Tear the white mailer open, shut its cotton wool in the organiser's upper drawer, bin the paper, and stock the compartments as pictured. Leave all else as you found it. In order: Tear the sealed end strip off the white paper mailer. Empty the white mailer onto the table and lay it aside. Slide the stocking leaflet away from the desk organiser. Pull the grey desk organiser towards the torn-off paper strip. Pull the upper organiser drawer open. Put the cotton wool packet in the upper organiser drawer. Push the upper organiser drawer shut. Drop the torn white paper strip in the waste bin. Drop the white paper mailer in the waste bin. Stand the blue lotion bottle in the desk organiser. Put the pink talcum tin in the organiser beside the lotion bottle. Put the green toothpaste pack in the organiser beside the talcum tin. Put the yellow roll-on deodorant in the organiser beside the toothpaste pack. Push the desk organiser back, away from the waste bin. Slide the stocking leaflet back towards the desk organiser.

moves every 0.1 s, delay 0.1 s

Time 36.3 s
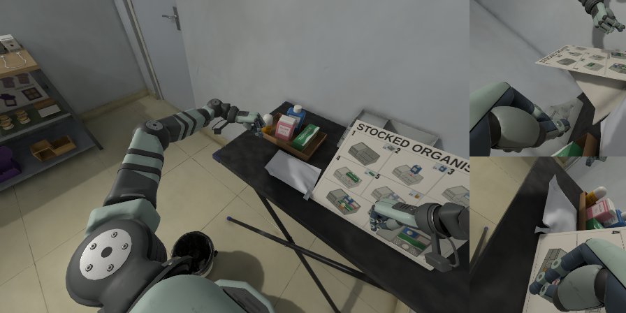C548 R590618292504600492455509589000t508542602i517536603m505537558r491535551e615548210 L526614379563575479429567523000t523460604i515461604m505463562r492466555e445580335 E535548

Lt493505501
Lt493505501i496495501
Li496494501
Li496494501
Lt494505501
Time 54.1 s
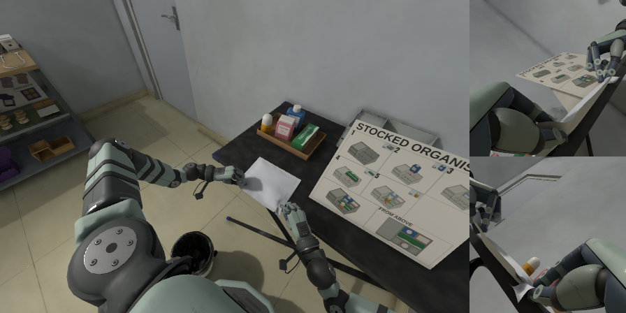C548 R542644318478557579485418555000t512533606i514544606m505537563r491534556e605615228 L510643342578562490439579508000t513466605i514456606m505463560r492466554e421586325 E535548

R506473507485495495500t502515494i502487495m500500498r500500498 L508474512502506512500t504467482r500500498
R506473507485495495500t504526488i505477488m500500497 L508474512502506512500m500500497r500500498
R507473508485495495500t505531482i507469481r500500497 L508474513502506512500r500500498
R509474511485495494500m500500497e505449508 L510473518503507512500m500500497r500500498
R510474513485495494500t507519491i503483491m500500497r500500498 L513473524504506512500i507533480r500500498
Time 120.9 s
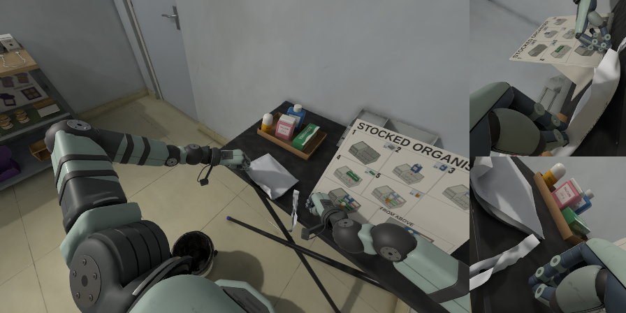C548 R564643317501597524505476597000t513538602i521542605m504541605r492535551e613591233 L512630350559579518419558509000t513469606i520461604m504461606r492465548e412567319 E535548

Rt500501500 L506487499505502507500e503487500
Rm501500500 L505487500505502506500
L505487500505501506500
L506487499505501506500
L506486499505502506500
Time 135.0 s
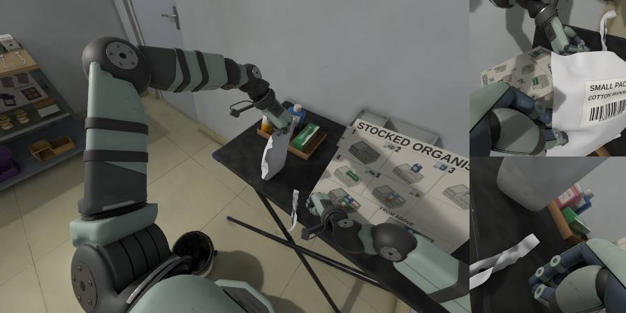C548 R564643317501597524505476597000t513538602i521542605m504541605r492535551e613591233 L538596360530589533431497573000t513468606i522460605m506458606r492466552e453531322 E535548

L502481502r500500498
L502481502r500500498
Ri499498499 L502480502r500500498
L502480502r500499498
L502481502r500499498
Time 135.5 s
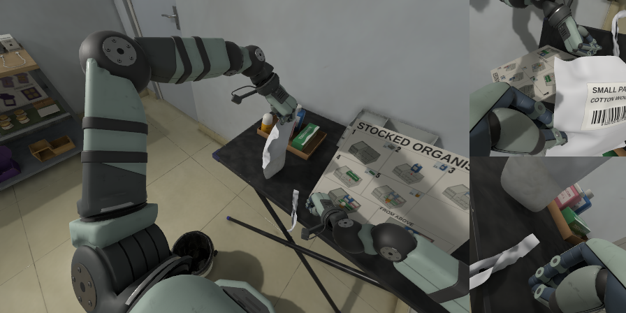C548 R564643317501597524505476597000t513537602i520542605m504541605r492535551e613591233 L539586362530590533432497573000t513467606i522460605m505459605r492466549e455529320 E535548

L502482502
L502484501r500499499
L501490500
hold
L500499499
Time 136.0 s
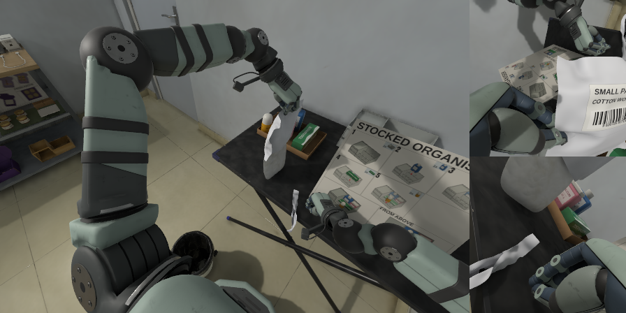C548 R564643317501597524505476597000t513538602i520542605m504541605r492535551e613591233 L540578363530590533431497573000t513467605i522460605m505459605r492464547e456527319 E535548

hold
hold
hold
Rt499500500 L497493501500499500500
L494487503500498500500
L493484504
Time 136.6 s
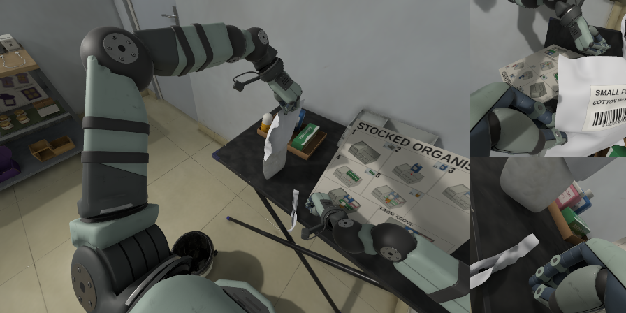C548 R564643317501597524505476597000t513537602i520542605m504541605r492535551e612591233 L540577364530590533431497572000t513467605i522460605m505459606r492464547e457527319 E535548

Ri500498500 L493485503500498500500
L494486504i496507497
L493487505500498500500
Ri499498499 L491490506500495499500
Rm499500500 L487494507500493498500m500508497
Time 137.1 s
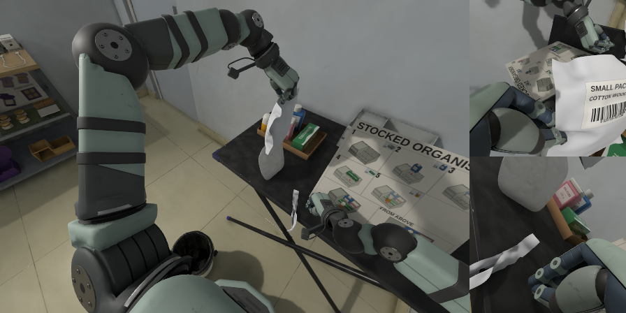C548 R564643317501597524505476597000t513537602i521542606m504541605r492535551e613591233 L536570367529590534429497570000t513466605i521459605m505458606r492464547e456526317 E535548

L483505507499489497500e483504501
L480517508498485497500e477507502
L480524510498483496500m499507496
Rt500501500m501500500 L480526510499483496500
L480526509499483496500
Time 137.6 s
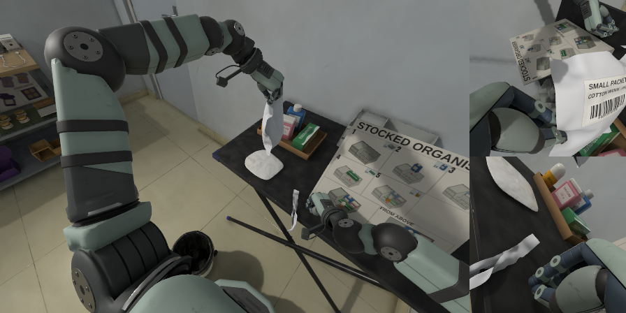C548 R564642317501597524505476597000t512537602i521542605m503541605r492535551e613591233 L528575372525589538414503552000t513466605i521458605m506459606r492464547e445528317 E535548

L479526509498483496500
L479526508498483495500
L478527507499483495500
Ri499498499 L477527504500484494500
L476528502500484492500
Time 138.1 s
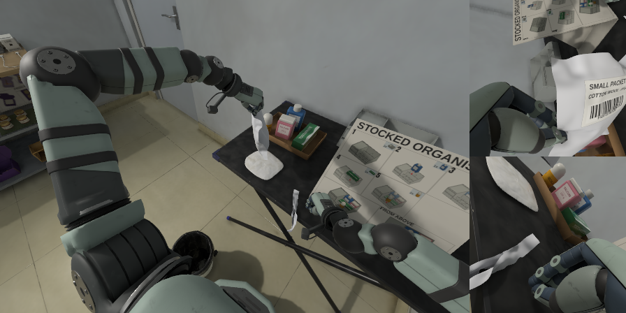C548 R564642317501597524505476597000t513537602i521542605m504541605r492535551e613591233 L516590378520588543403512521000t513465605i521458605m506459606r492464547e431534317 E535548

L475528500501485491500
L474528498501485491500
L474528497501485490500e465539494
L475528497501486490500e467545493
L479524497501488492500e475538492
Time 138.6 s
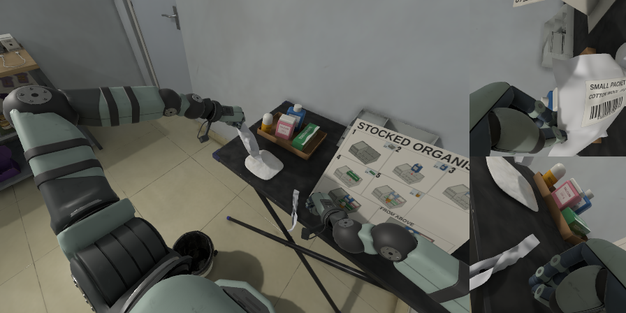C548 R564642317501597524505476597000t513537602i521542605m504541605r492535551e613591233 L502605379521584550404528493000t514465605i522458606m506459605r492464547e413550315 E535548

L485520497502491494500e496497495
Rt500500499 L486517497502492495500e508474498
L483519496502491494500e503489499
L480526494502491492500e497510501
L480531493503492491500e495519503
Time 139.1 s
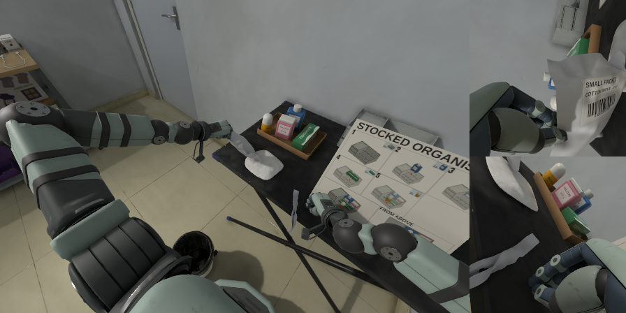C548 R564643317501597524505476597000t513537602i520542605m504541605r492535551e612592233 L492617378522580556412541476000t514465605i522458606m506460605r492464547e408553312 E535548

L482531493504493491500e496526505
L485530492504494491500e496533505
L486530492505495491500e492541501
Rt500501500 L486528492505496491500e487548494
L487525492504496492500e482551481
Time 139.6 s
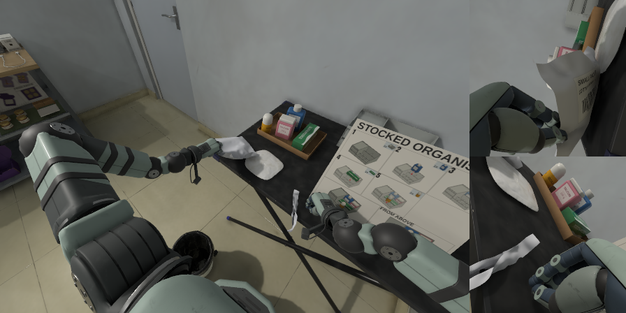C548 R564642317501597524505476597000t513537601i520542605m504541605r492535551e613591233 L483634375528572564424557469000t514465605i522458606m506461605r492464547e406568313 E535548

L491516495502497495500e486540482
L497506497501499498500
hold
hold
hold
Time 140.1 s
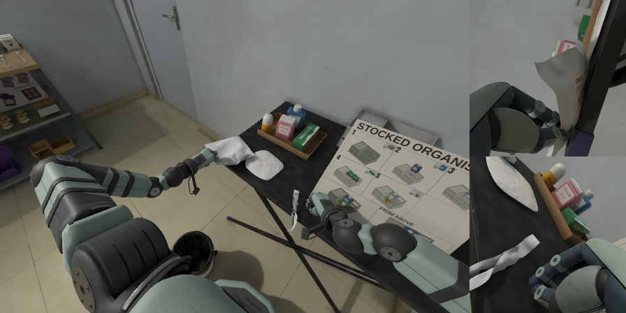C548 R564643317501597524505476597000t513537602i520542605m504541605r492535551e613592233 L480642373531567568430564469000t514465605i522458606m505461605r492464547e401584308 E535548

hold
hold
L501498498
hold
hold
R499497498
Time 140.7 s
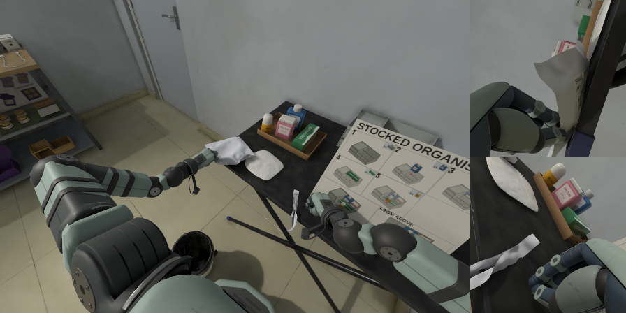C548 R564643317501597524505476597000t513537602i520542605m504541605r492535551e613592233 L480642373531567568430564469000t514465605i522458606m505461605r492464547e401583308 E535548

R495487494t500498501i500501500m500502500 Lt500490496i498505498m500501499
R491476489t500487502i502509501m500512501r500499502 Lt499506500i500490502m500487502r500501504
R490469488t500476502i501519501m500519502r500499504 Lt499522500i499477501m500475502r500502507
R493467490t500476501m500519500 Lt498524500i498474500m500474501r500500506
R505465500500502502500t500485500i500514499m500515499e501478505 Lt499521499i499484499m499484499r500501504
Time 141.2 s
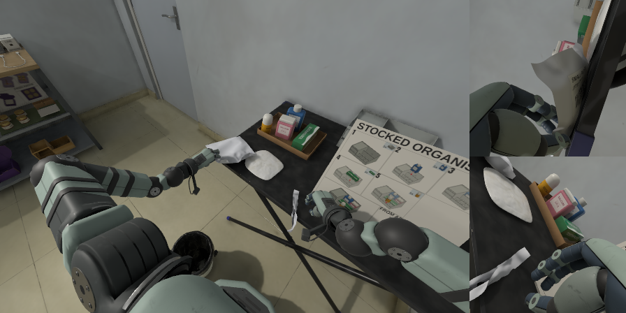C548 R560632313501597525505475597021t513521604i522555606m504555606r492534554e613585236 L480642373531567568430564469021t513477606i521443607m506443607r492466552e401583308 E535548

R518463511499503504500t500494500i498508499e502480498 L499497498t500511499i499491498m500490499r500501502
R527462518500504505500m501504500e503483494 L497491493m500495499
R531462521501503505500 L495483486r500500501e517462520
R531461520503502505500t500501500 L494480483e522460521
R530457518504502504500 L495479484
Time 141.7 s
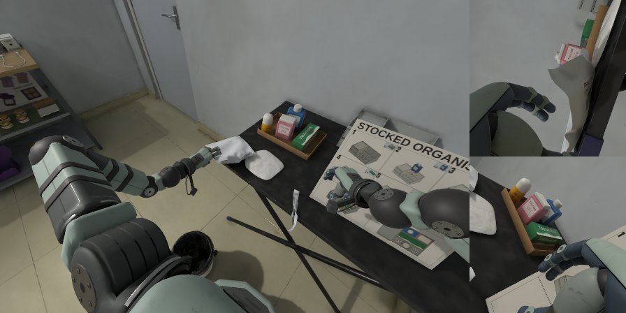C548 R572612322495597525512476596042t513511604i520565605m505566605r492534555e614574234 L479637369531567568430564468050t513492605i520430605m506430605r492466555e405573313 E535548

R527455515505501504500 L498475485498499500500
R526453513507500504500t500501501m500499500 L503470486496499500500
R526452509508499503500 L509465488493499500500
R525451506508499503500e501490494 L514461489491499500500
R523451503508499502500 L516459489490499500500e542437490
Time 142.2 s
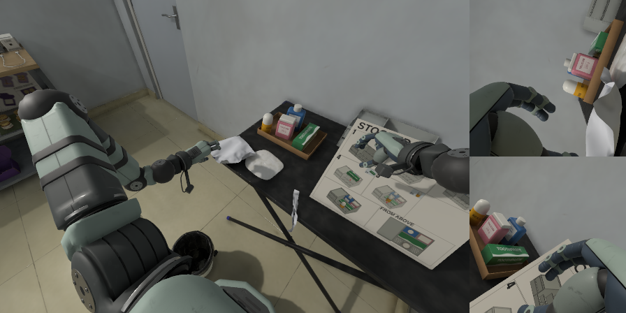C548 R586587330489593536514466593040t513512605i520565605m505566605r492534555e615566230 L480622362530573562430561462051t513492605i520430605m506429605r492466556e417550318 E535548

R522451501509498502500 L516461489490499499500e552438485
R521449500510498501500 L514466491491499499500e550449480
R520452499509498501500 L511473493493499500500e543462479
R516459499507498501500 L505484496e527479488
R511470499505499501500 L501495498
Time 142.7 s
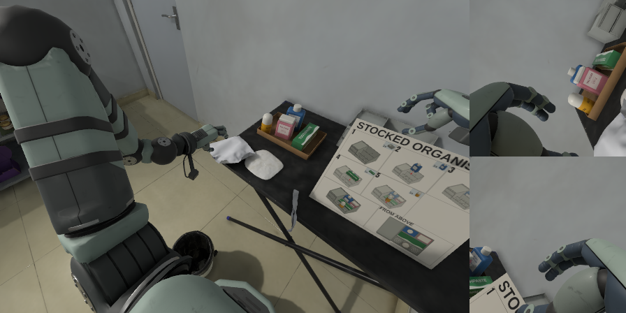C548 R598560332484585550512452587040t513513605i520566605m505565605r492534555e615560227 L487605358529582550431554452051t513492605i520430605m506429605r492466556e440521309 E535548

R504484500503500500500
R500495500
hold
L500499499500500500500
hold
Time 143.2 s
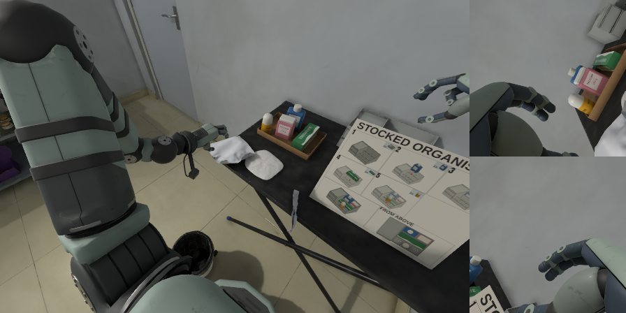C548 R600554332484583553512449585040t513513605i520566605m505565605r492534555e615557226 L487605357529582550431554451051t513492605i520430605m506429605r492466556e443519308 E535548

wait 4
R501500499 L499500499
hold
hold
hold
R499499498 E492500
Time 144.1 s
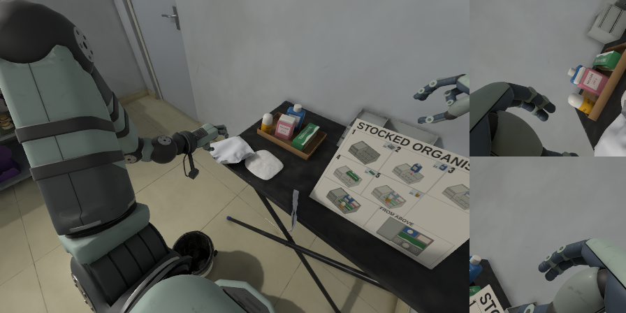C548 R600555332484583553512449585040t513513605i520566605m505565605r492534555e615557226 L487605357529582550431554451051t513492605i520430605m506429605r492466556e443519308 E535548

E469499
E436498
E403496
E381495
E374495
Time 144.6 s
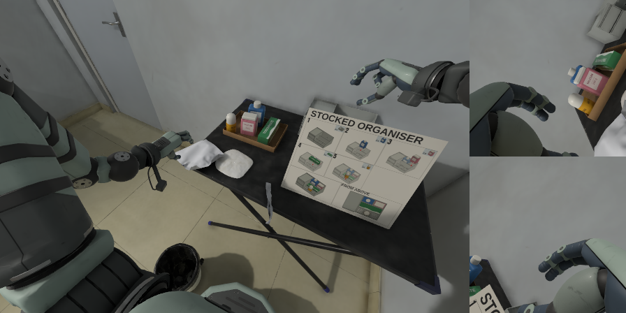C548 R567555356470583546487449585040t513513605i520566605m505565605r492534555e611557258 L451605348514582556448554434051t513492605i520430605m506429605r492466556e423520288 E518548

E385496
E411497
E446498
hold
hold
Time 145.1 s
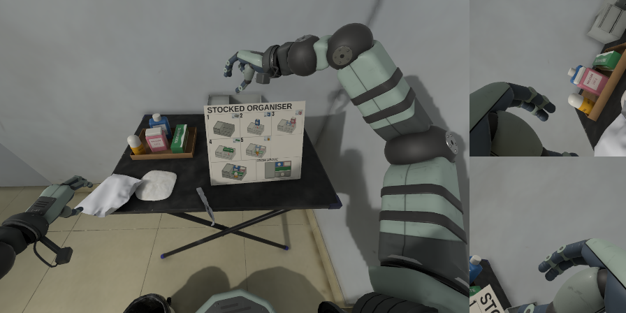C547 R497555372451583525448449568040t513513605i520566605m505565605r492534555e583558308 L400605309484582556487554417051t513492605i520430605m506429605r492466556e404520243 E489546

hold
hold
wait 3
L502500500
L504503503499502499500
L506506506497504499500e501502507
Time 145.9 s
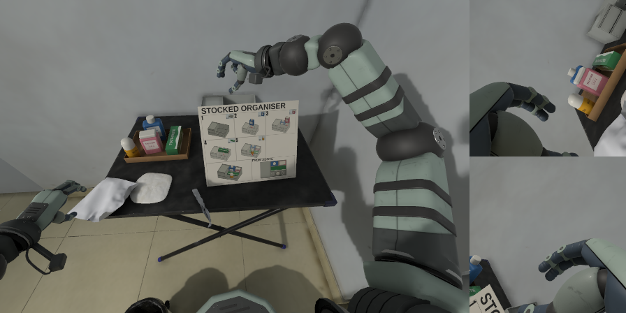C547 R494555372451583524446449567040t513513605i520566605m505565605r492534555e581558310 L399606307484582555488554417051t513492605i520430605m506429605r492466556e404520241 E488546

L509509510496506499500e501502508
L512513512494508498500e501504511
L513516515493509498500e501505514
L515517518492510498500e501506516
L518519521491510498500e501508518
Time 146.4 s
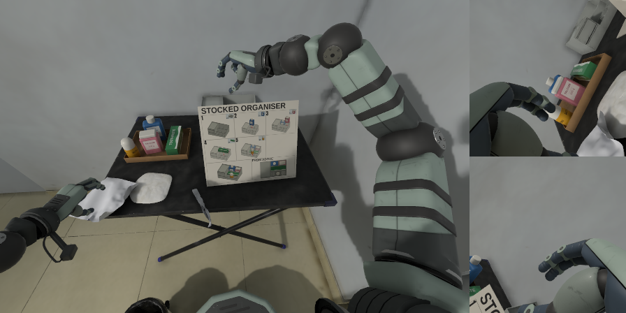C547 R494555372451583524446449567040t513513605i520566605m505565605r492534555e581558310 L404613314494588548478545414051t513492605i520430605m506429605r492466556e404522246 E488546

L519520523489510497500e502509520
L520520526488509497500e503510521
L521518529488507497500e503512522
L522516531488504496500e503513523
L524514533488502496500e503515523
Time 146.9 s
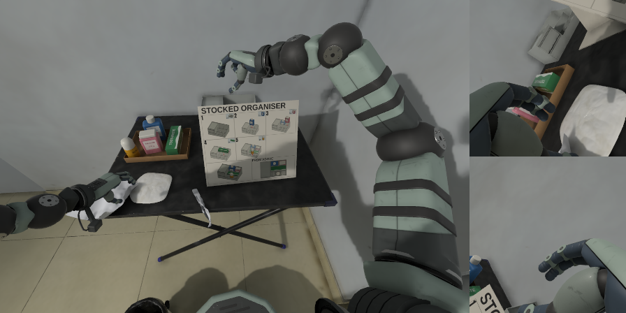C547 R494555371451583524446449567040t513513605i520566605m505565605r492534555e581558309 L416624328505596528466528410051t513492605i520430605m506429605r492466556e405527256 E488546

L525511535488499496500e503516522
L526506536489496494500e504517522
L528502536489494493500e505518522
L531499534489492493500e506519522
L532497531489491492500e506520521
